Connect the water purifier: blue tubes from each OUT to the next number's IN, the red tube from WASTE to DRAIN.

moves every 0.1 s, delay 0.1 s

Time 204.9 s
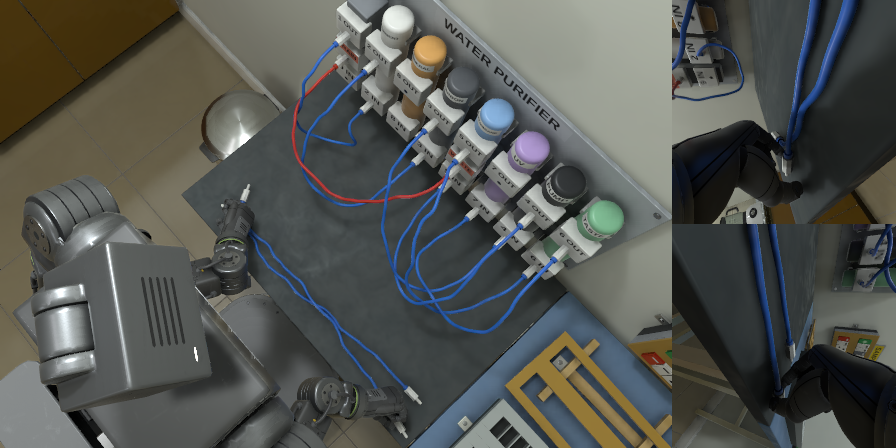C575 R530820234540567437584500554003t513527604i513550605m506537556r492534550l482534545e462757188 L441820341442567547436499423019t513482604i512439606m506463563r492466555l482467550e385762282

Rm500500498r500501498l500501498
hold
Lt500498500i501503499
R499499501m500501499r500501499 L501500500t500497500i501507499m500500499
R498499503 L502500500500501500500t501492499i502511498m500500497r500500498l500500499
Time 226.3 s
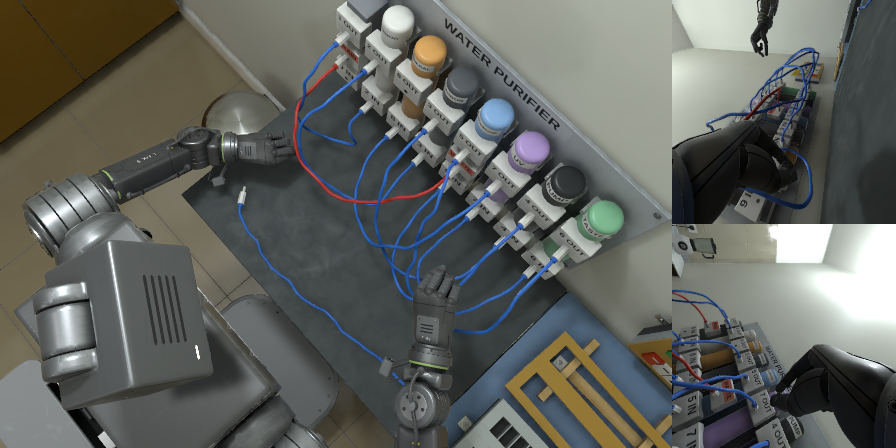C575 R541739291548545575473426561000t513531605i513547605m505537563r492534556l482533550e525730171 L475803370576553537435563543000t513468604i513453606m505463562r491466556l482468550e379759325

R490533462497522498500 L473504479506484511500
R493534463497523497500 L477503478505484512500
R494535465497523497500 L480502477505485512500
R494536466497522497500 L480502478505484511500
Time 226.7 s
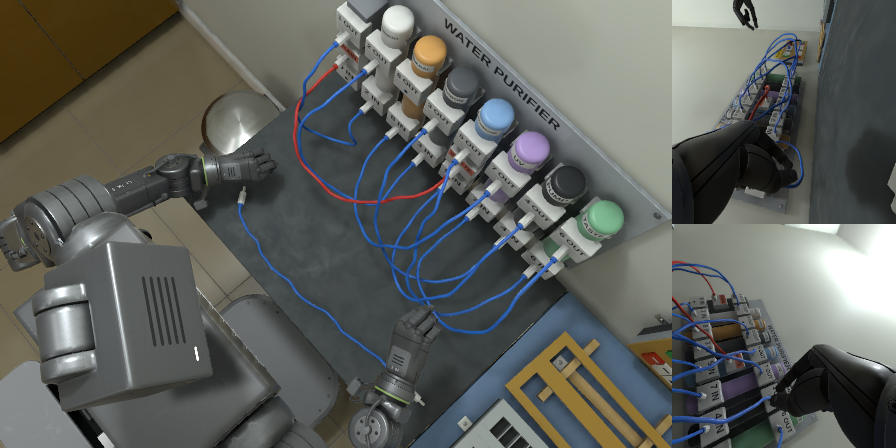C575 R538751277568544559488428568000t513531605i513547605m505537563r492534556l482533550e510730163 L465804364559560554419550532000t513468604i513453606m505463562r491466556l482468550e368755312

R494536466497522498500e457510495 L480502478505484511500
R494536467496522498500 L481502479505485511500
R495537469495522499500 L482502480504486511500
R496538472494521500500 L484502482504487510500
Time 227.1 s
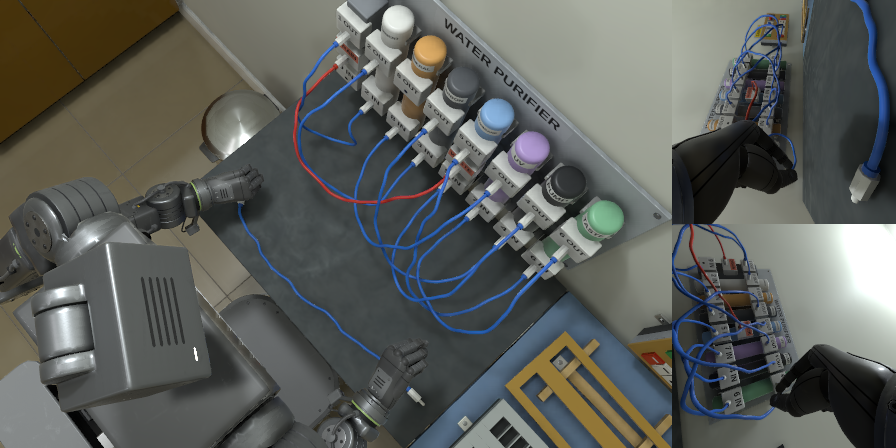C575 R536763264582544537505431572000t513531605i513547605m505537563r492534556l482533550e494734160 L457805356539563567409536519000t513468604i513453606m505463562r491466556l482468550e364752297

R498540476493521502500 L486502485503489508500
R500541480492520504500 L489501487502491506500
R503542485490519506500 L492500491501494503500
R505543489489517508500 L494500494
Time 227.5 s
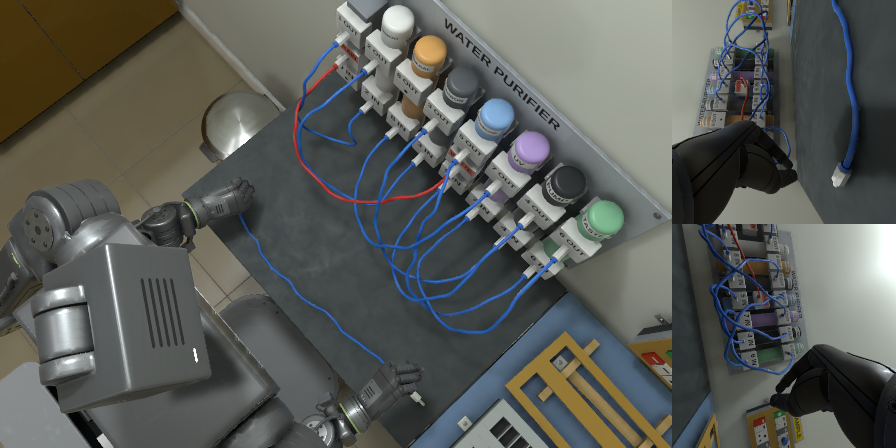C575 R536778254587548511525437574000t513531605i513547605m505537563r492534556l482533550e481739163 L451806351523563574404527507000t513468604i513453606m505463562r491466556l482468550e365750284

R506543493488516510500 L497500497
R507543495487515511500 L498500499499500499500
R507541497486514512500 L499500499499501500500
R506539497486513512500 L499502499499502501500
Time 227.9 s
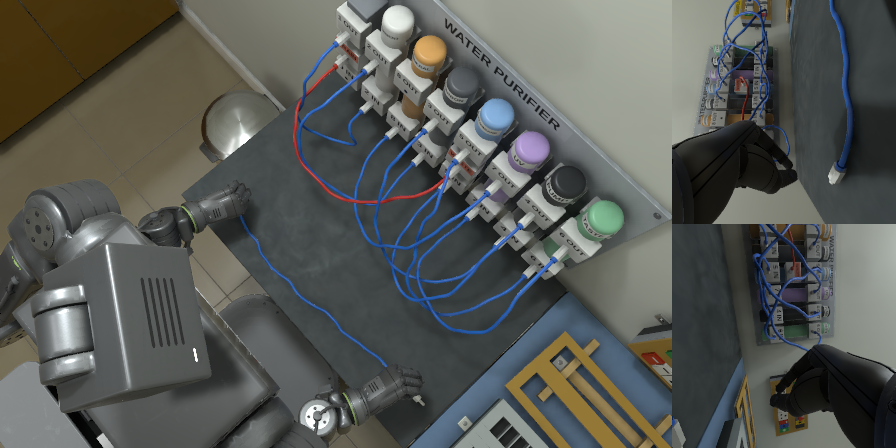C575 R538795250579558484549455575000t513531605i513547605m505537563r492534556l482533550e469750175 L450805349522564574404527506000t513468604i513453606m505463562r491466556l482468550e365749280

R504535498486512512500 L499505499500503505500
R503531498485511513500 L498509499500504508500
R501525498485509513500 L498512498501505512500
R499521499485507514500 L498515497501506514500
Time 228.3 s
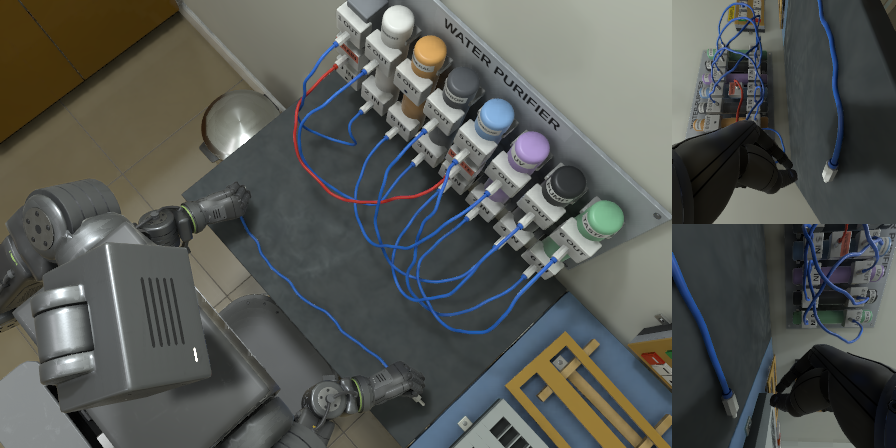C575 R539807249566565462564477573000t513531605i513547605m505537563r492534556l482533550e466756184 L449808349520565573402519510000t513468604i513453606m505463562r491466556l482468550e362748287

R498517499487505513500 L498515497501506514500
R498513500489503511500 L498513498501506512500
R499509499492502508500 L498509498501505509500
R500506499494502505500 L498506498501503506500
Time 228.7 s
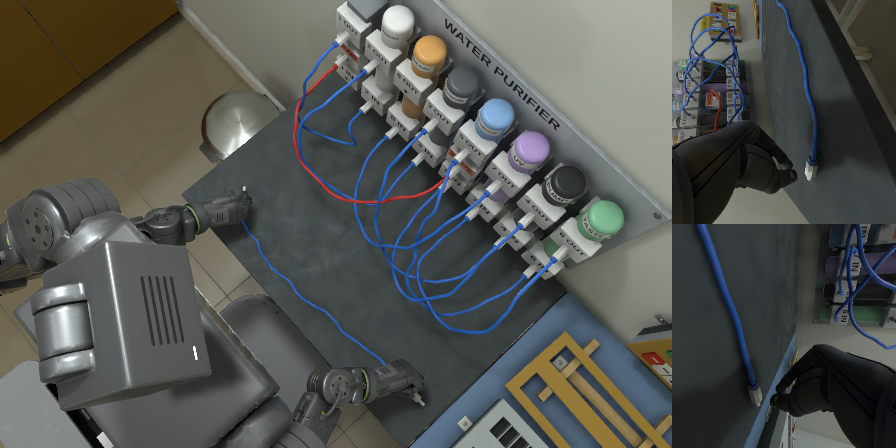C575 R538813248555567450570496572000t513531605i513547605m505537563r492534556l482533550e466759190 L448813348515567573402503517000t513468604i513453606m505463562r491466556l482468550e358747300

R500503499 L499503499500501504500
hold
hold
hold
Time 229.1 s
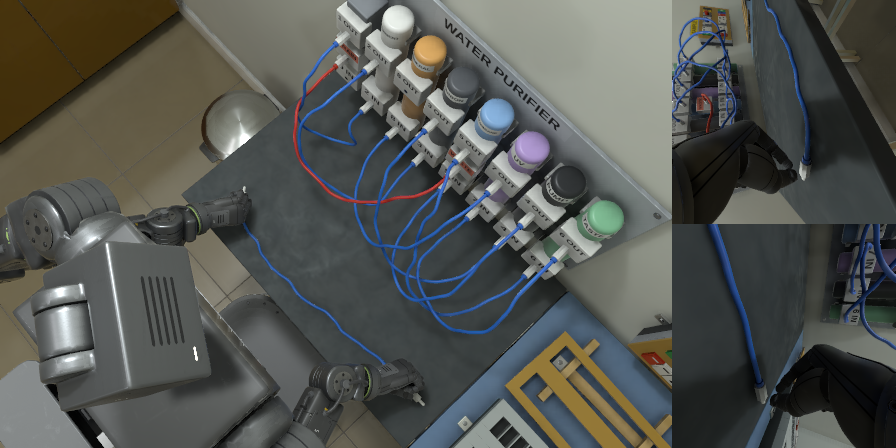C575 R538813248553566447571500571000t513531605i513547605m505537563r492534556l482533550e466760191 L448814348513567573402500518000t513468604i513453606m505463562r491466556l482468550e358747302

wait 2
R501501500 L501500500
R502501501 L502500500
R503501501
hold
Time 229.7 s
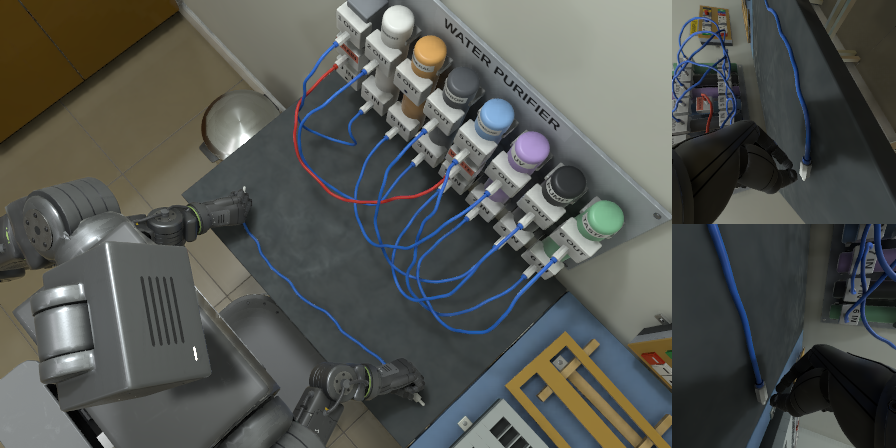C575 R538814248553566447571500571000t513531605i513547605m505537563r492534556l482533550e466760191 L448814348513567573402500518000t513468604i513453606m505463562r491466556l482468550e358747303

L501500500
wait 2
R500501499t500496499i500504500 L500501500t500504500i500496499
R500502500t500490499i499510500 L500502500t500510500i499490499
R500503500t500490500i499511500 L500503500t500511500i499489500
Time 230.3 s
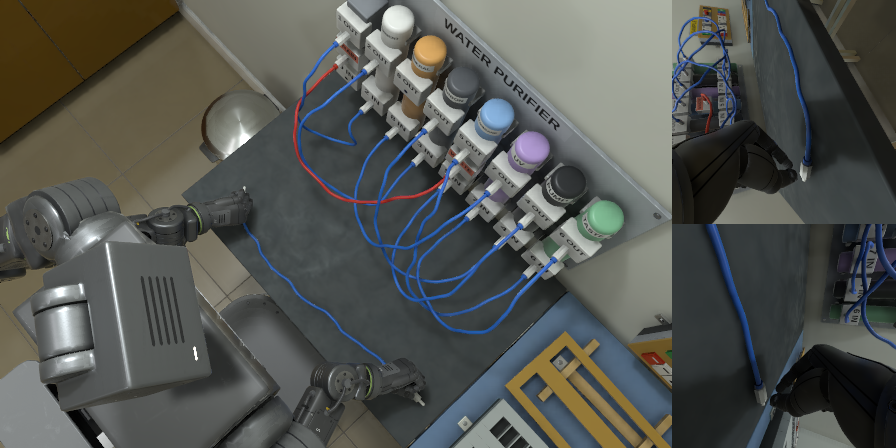C575 R538814248553566447571500571000t513530605i513549605m505537563r492534556l482533550e466760191 L448814348513567573402500518000t513470604i514452605m505463562r491466556l482468550e358747303

R499505500 L501505499
R499507500500500501500e504501500 L501507499
R499509500i500501500 L501508499
R500510500 L501509499
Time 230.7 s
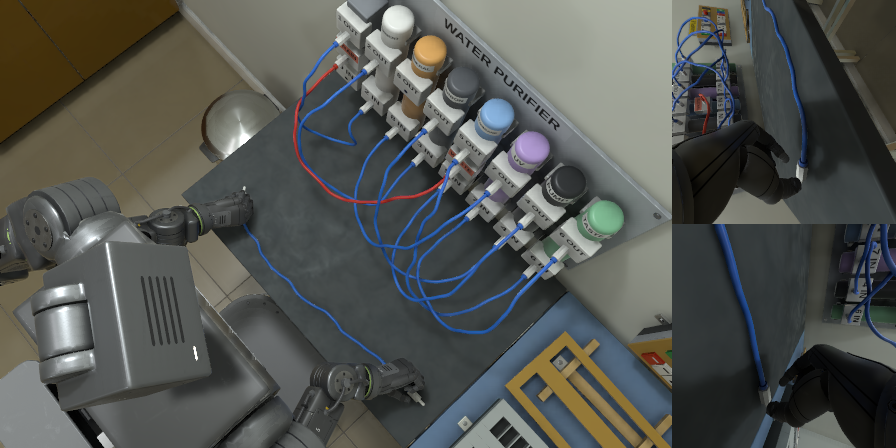C575 R538815248553566447571500571013t513521605i513558605m505537563r492534556l482533550e466761191 L448816348513567573402500518013t513479604i513443605m505463562r491466556l482468550e359748302

R499510501 L501509499500499500500
R499508501 L500508499
R499506501 L500506500
R500504500 L500504500
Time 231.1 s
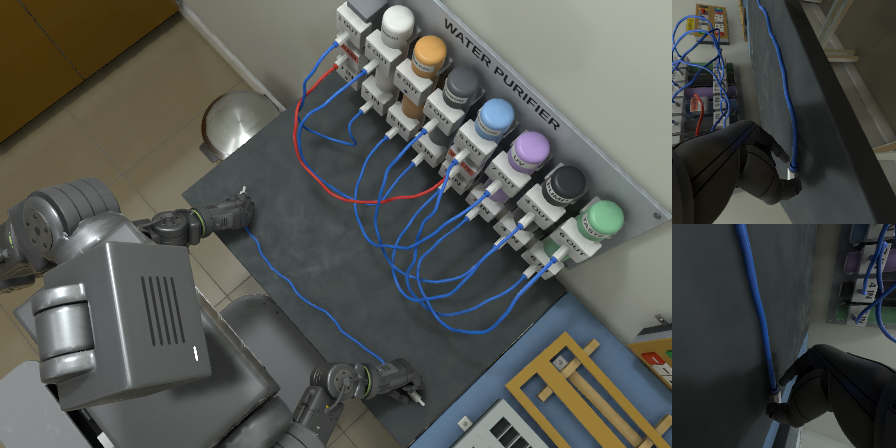C575 R537819248553567447571500571014t513521605i513558605m505537563r492534556l482533550e467761192 L449819347513567573402500517014t513479604i513443605m505463562r491466556l482468550e361750298

hold
hold
hold
Rt500504500i500498500 Lt500497500i500503500
Rt500506500i500496500 Lt500495500i500506500
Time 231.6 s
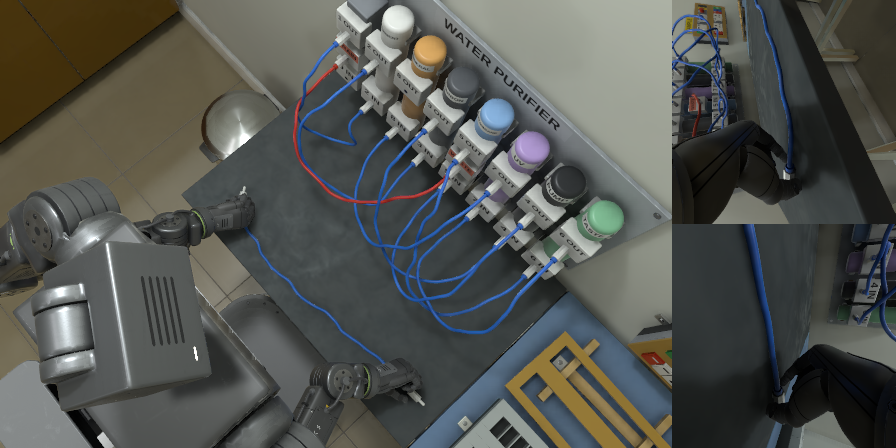C575 R537820248552567447571500571014t513521605i513558605m505537563r492534556l482533550e467761192 L449820347513567573402500517014t513479604i513443605m505463562r491466556l482468550e362750298

Rt500506500i500496500
Rt500506500i500495500 Lt500496500i501506500
Rt500505500i500495500 Lt500496500i501506500
Rt500505500i501495500 Lt500496500i501506500
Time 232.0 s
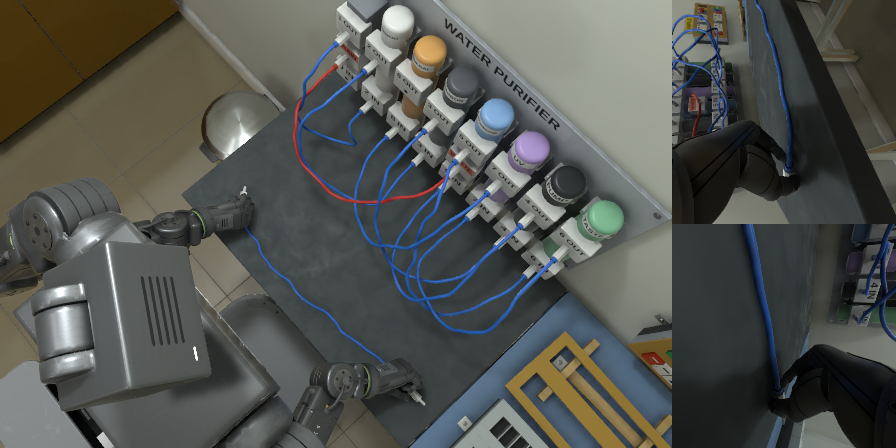C575 R537820248552567447571500571006t513527605i513554605m505537563r492534556l482533550e467761192 L449820347513567573402500517007t513475604i513448606m505463562r491466556l482468550e362750298

Rt500503499i500497499m500500499r500500499 Lt500497499i500504498
Rt500508497i501493498m500500498r500500498l500500498 Lt501493497i501508496m500500498r500500498l500499498
Rt501512495i502489496m500500497r500500497l501500498 Lt501488496i502512495m500500497l500500498
Ri502489496 Li502511496r500500497l501500498
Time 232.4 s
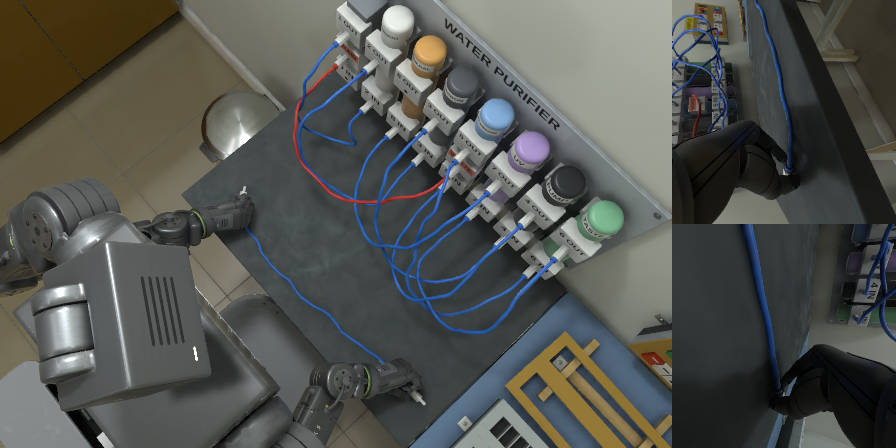C575 R537820248552567447571500571003t513529605i513553605m505537562r492534555l482533550e467761192 L449820347513567573402500517005t513474604i513451605m505463561r491466555l482467549e362750298

Rt501512496i502487496m500500497r500500498l501501498 Lm500500497l501500498
R500499500m500500497r500500498l501500498 Lr500500498
Rr500500498 Lt501490497i501508497m500500497r500500498l500500498
Ri502488496m500500497r500500498l500500498 L500499500t501494499i501505499r500500498l500500498
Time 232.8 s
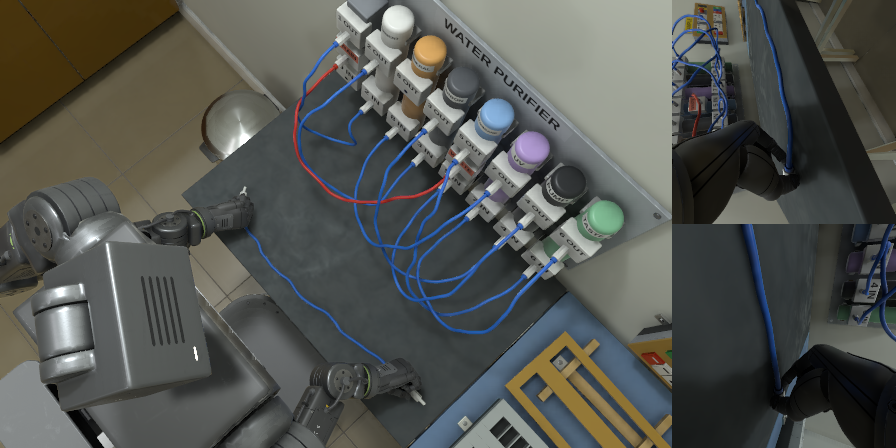C575 R537820248552567447571500571002t513529604i513552605m505537559r492534552l483533547e467761192 L449820347513567573402500517004t513474604i514451605m505463558r491467552l483467547e362750298

Lt500495499i500504499m500500497r500500498
R501500500t502513496m500500497r500500498l500500498 Lr500499499l500499499
Lm500500499
Rm500500498r500501498l500500498
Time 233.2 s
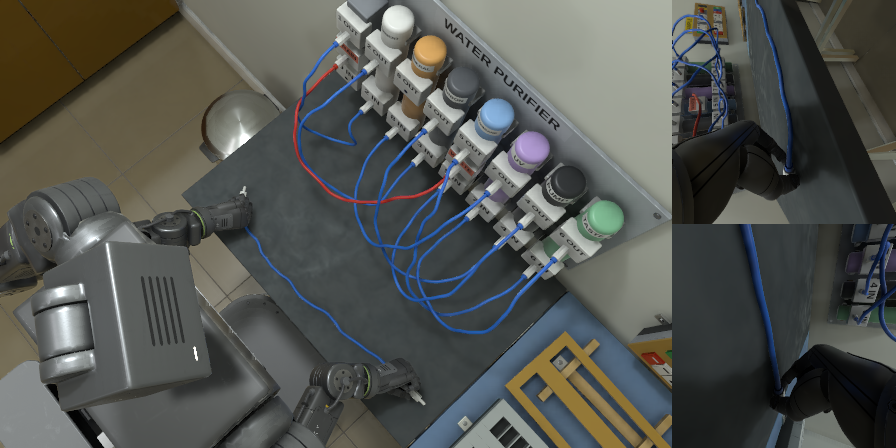C575 R537820248552567447571500571002t513529604i514552605m506537555r492533550l482533545e467761192 L449820347513567573402500517005t513474604i513450606m505463555r492467550l482467545e361750298

hold
Lt501494498r500499499
R500499500501500500500m500501499r500501499l500501499 L500499500500500499500i501506498
R500496500501499499500 L501496500500499498500
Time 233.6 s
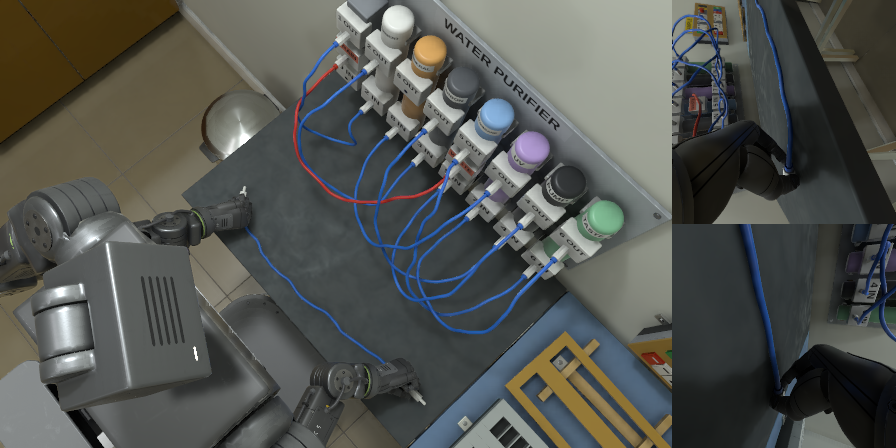C575 R538820248552567447571500571002t513529604i514552605m506537554r492534548l482533544e467761192 L449820347513567573402500517005t513474604i513450606m505463555r492465550l482466545e361750298

R501492501502498498500 L502492501500497496500
R502486501503498497500 L503486501500495493500
R503481502505497496500t502512496r499501499l500501500 L504482502499493490500t501493498l500499499
R504474503507495494500 L506477504499492486500
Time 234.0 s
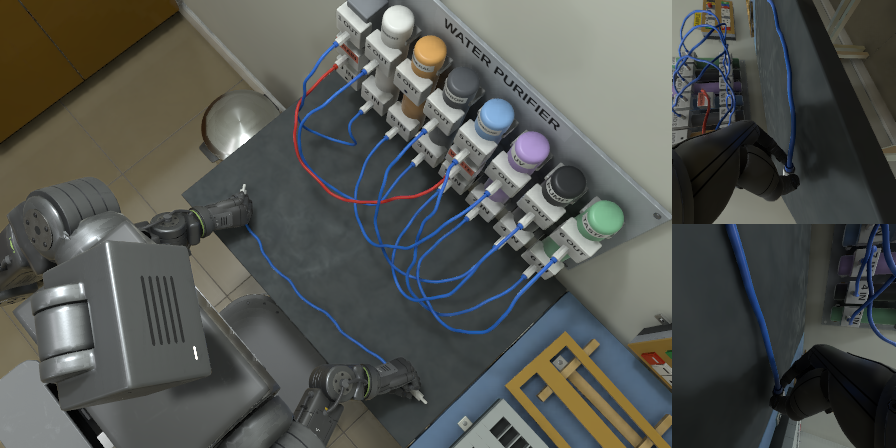C575 R538815249556567451569495572003t513529604i514552605m506538553r492535548l482534543e467760190 L449816348514567573401508512005t513474604i513451605m505463555r492465549l482466545e362750292

R504467505509493493500 L508473506499491483500
R506459508511489491500 L512474509499493481500
R505455510513487491500 L516477511499495480500i501507498m500500499r500499499
R502453513514485491500e512481471 L517482513499498479500t501493498
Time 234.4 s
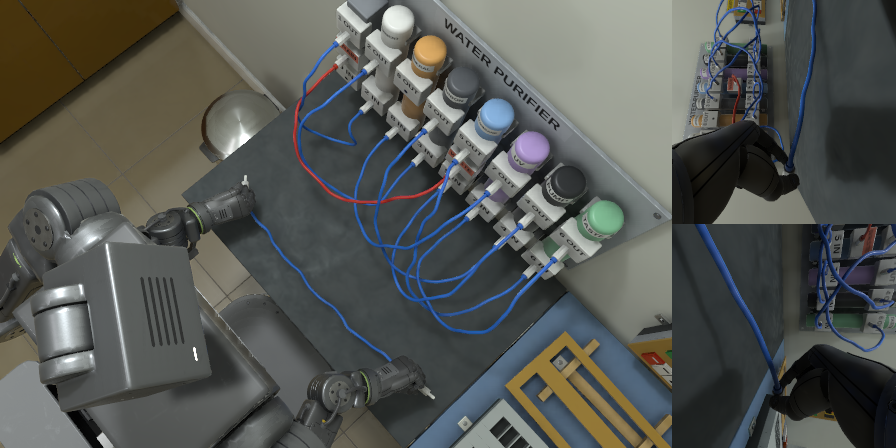C575 R540802252567566467559480578003t513529604i514552605m506538553r491536547l482535543e468755182 L454806351522564574405530503005t513474604i513450605m505463555r492465549l482465544e369752280

R496455516514484492500 L515485514499499480500
R485460522515483493500 L509488514499501482500i501508497m500499499r500500499l500500499e523511490
R473465527515483495500 L503492513499502485500e516509496
R462470532515483497500 L496496511499504487500e508506502
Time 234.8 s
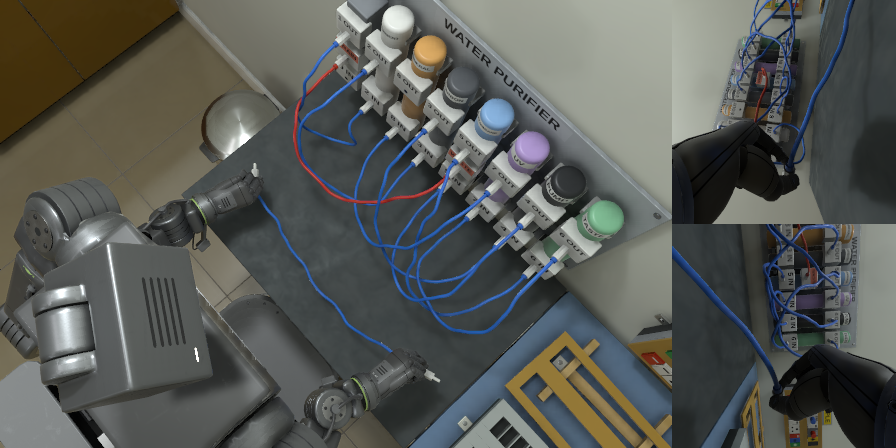C575 R538788258576564490543463583003t513529604i514552605m506538553r491536547l482535543e471751175 L458802355535559573413549502005t513474604i513451605m505462554r492464548l482465544e375755277

R456473535515483498500 L492498511499504489500t501495499i501504499l501500500e501504507
R454476538515483499500 L491499511499505490500m500501501r500500501l501501501
R455476540515482500500 L492499513499505492500m500501502
R459475543514481501500 L496499515498506493500r500501502l500501502
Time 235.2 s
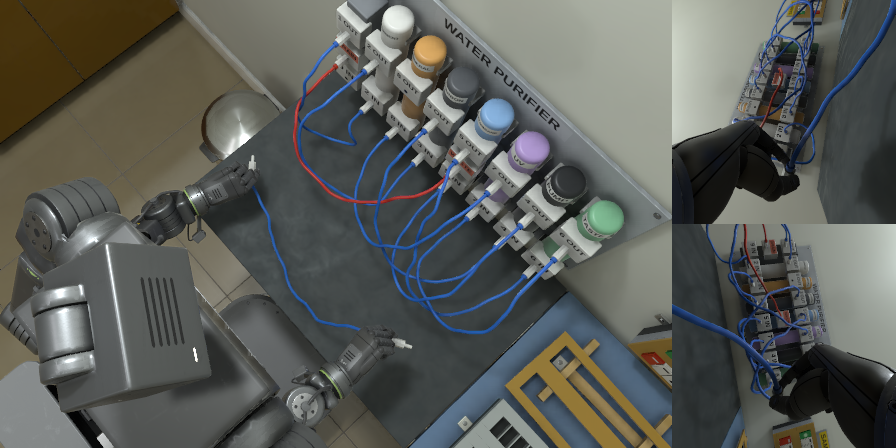C575 R522779272577562517525447581003t513529604i514552605m506538553r491536547l482535543e468748173 L456801358547554570420560506005t513474604i514450605m505463554r492464548l482466544e377757278

R465473546513481501500 L500500517498507495500e490503530
R472471549511480502500 L504501520497508497500e487502539
R477470552510480502500e521524524 L507501522498509499500e488501543
R483469555509479502500e537528530 L511502523497509501500
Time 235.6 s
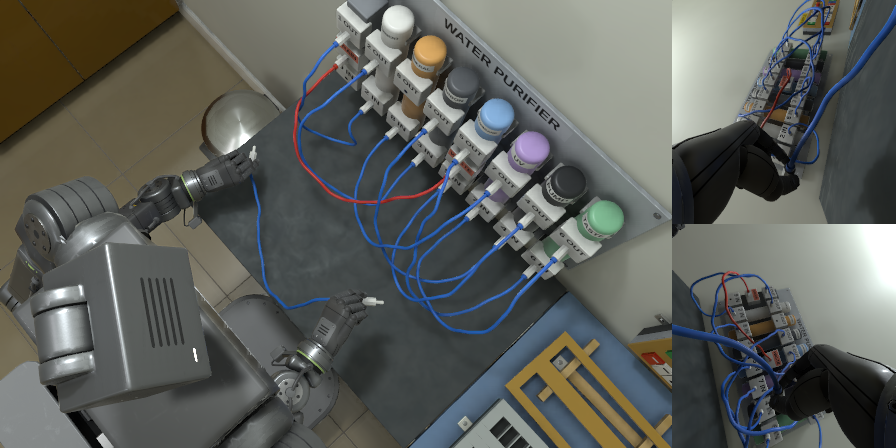C575 R509767291568558545505435576003t513529604i514552605m506538553r491536547l482535543e471754179 L456801365557553563425565513005t513474604i514450605m505463556r492465550l482466545e373758292

R488469556509479502500e553530537 L515502524497510502500
R492468556508479503500 L517503524498510504500
R493468556508479503500 L517503525498511504500t502494498i500506498
R493468556507479503500 L517502525498511504500t502493498r500499499l500499499
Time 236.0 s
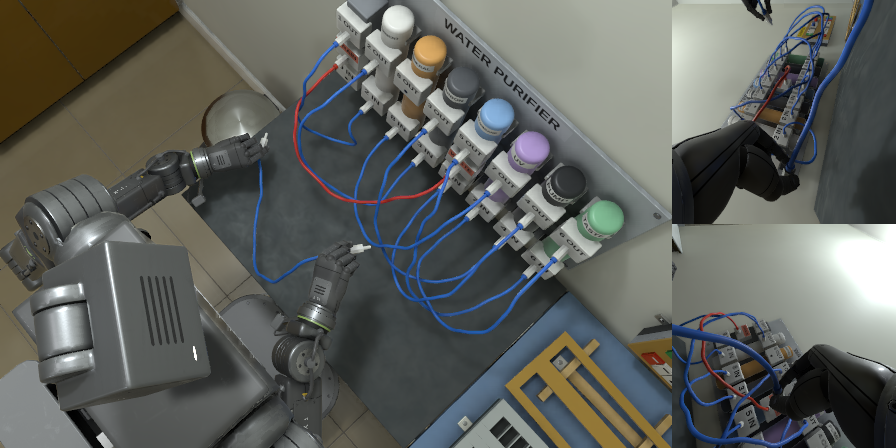C575 R505758309555555563492428569003t513529604i514552605m506538553r491536547l482535543e485762189 L461802373562556555425563519005t513474604i514450605m505463556r492465550l482466545e372758305

R493468557507479503500 L517502526497511503500t502492498i501507498m500500499
R495469558507479503500 L518501526498511503500t502491498i501508498m500499498r500499498
R498471558507479502500 L522500527498513503500t502490498i502509497l500500499
R504475558506479502500 L529497528498516504500t502489497i502510496
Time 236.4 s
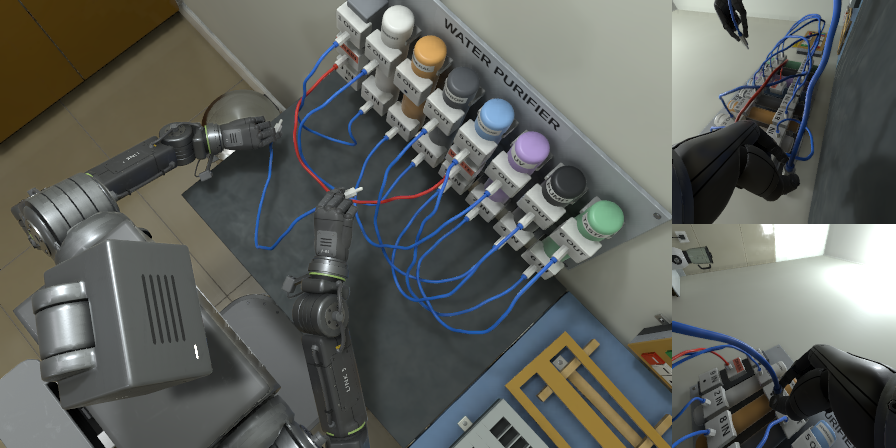C575 R503747330536550579478422559003t513529604i514552605m506538553r491536547l482535543e507766209 L468803382566560544426561528005t513474604i513451605m505462554r492464548l482465544e375757322

R512481556506480503500 L536495529499519503500i502511496m500500499l500500499
R522489551505483503500 L541491528500521503500t502488496i501510496r499499499
R529497544504486502500 L543486525500522502500
R534503539503488502500 L540476519500520502500
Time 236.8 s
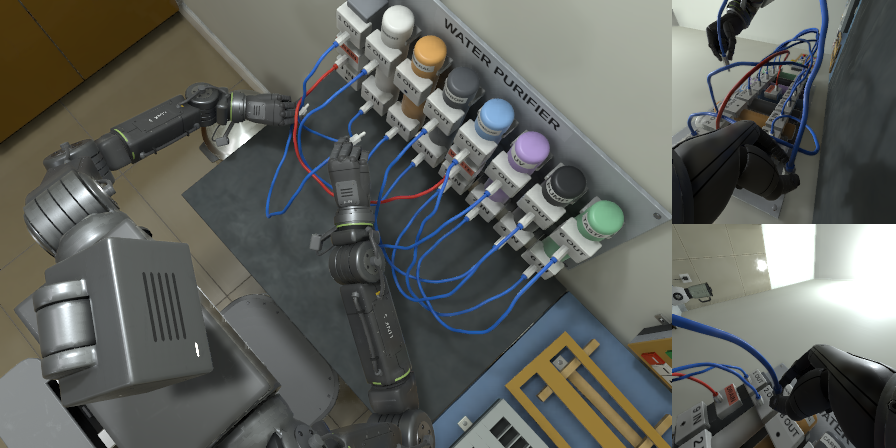C575 R507741350515545588468418548003t513529604i514552605m506538553r491536547l482535543e525759229 L482802392573563527433559544004t513474604i514451605m505462553r491464547l481465543e387755342

R535507536502490501500 L534467513501518501500
R531508530501493501500 L525464507501514501500
R525507524501495501500 L518466504500511500500t501491497i501509497
R518506516 L511474501500507500500t501495499i500505499
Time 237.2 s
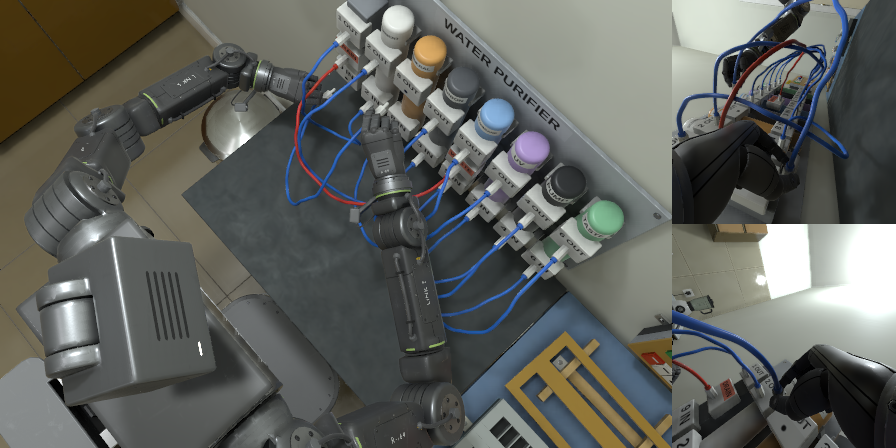C575 R518744363504543590464417542003t513529604i514552605m506538553r491536547l482535543e535750239 L494792396576564512442558558004t513473604i513451605m505462553r491463547l481465543e401749355

R511504511500498500500 L507481500500505500500t501496499i500504499m500500501r500501501l501500501
R506502505 L504489499t502495499m500501502
Lr500501502
Rt503512496 Lm500500502l500500501
